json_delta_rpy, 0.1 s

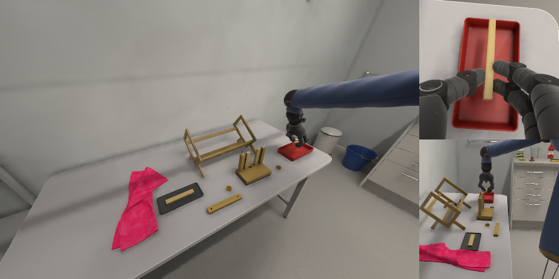R 1031 -316 91, 38 -37 -85, -70 -71 0, 7, tips 0 -16 176, 15 14 178, -15 13 178. Base. Camera 143 20 597, 81 23 -54, 27 -96 0

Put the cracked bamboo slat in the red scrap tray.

{"arm": {"position": {"x": -1.3, "y": 0.1, "z": -13.3}, "grip": 0.00}}
